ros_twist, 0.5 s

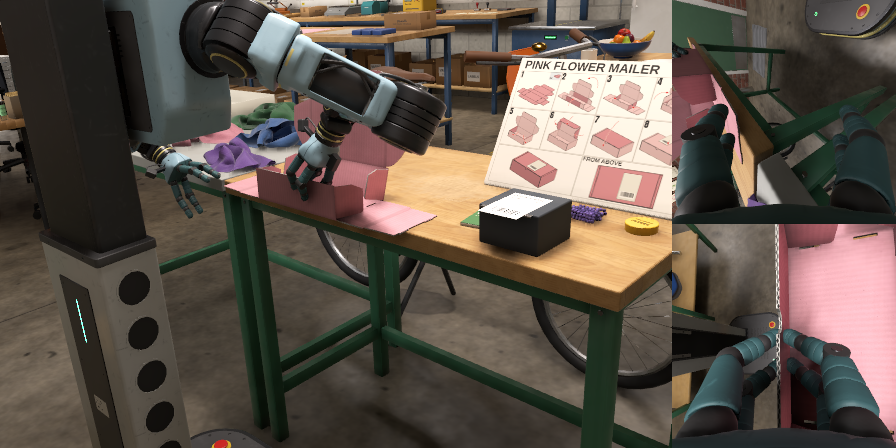R 341 -34 869, -15 50 -85, 98 -5 -20, 0, tips 18 -8 130, 19 5 130, -19 8 131, -19 -5 130. L 341 352 794, 14 -78 -61, -11 60 -79, 112, tips 19 66 131, 19 -66 131, -19 -66 131, -19 66 131. Base. Camera -555 -1031 1282, 66 67 -35, 69 -72 -7

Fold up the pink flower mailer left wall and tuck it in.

right_twist: {linear: {x: 0.000, y: 0.000, z: 0.000}, angular: {x: 0.00, y: 0.00, z: 0.00}}
right_gripper: {position: 0.000}
right_thumb: {thumb_x: 0.000, thumb_y: 0.000, thumb_z: 0.000}
right_index: {index_x: 0.000, index_y: 0.001, index_z: 0.003}
right_middle: {middle_x: 0.000, middle_y: -0.001, middle_z: -0.002}
right_ring: {ring_x: 0.000, ring_y: 0.000, ring_z: 0.000}
left_twist: {linear: {x: 0.003, y: -0.037, z: -0.070}, angular: {x: 0.00, y: 0.00, z: 0.03}}
left_gripper: {position: 0.103}
left_thumb: {thumb_x: 0.000, thumb_y: -0.013, thumb_z: -0.002}
left_index: {index_x: 0.000, index_y: 0.010, index_z: -0.001}
left_middle: {middle_x: 0.000, middle_y: 0.011, middle_z: 0.000}
left_ring: {ring_x: 0.000, ring_y: -0.013, ring_z: -0.001}
cmd_vel: {linear: {x: 0.000, y: 0.000}, angular: {z: 0.000}}
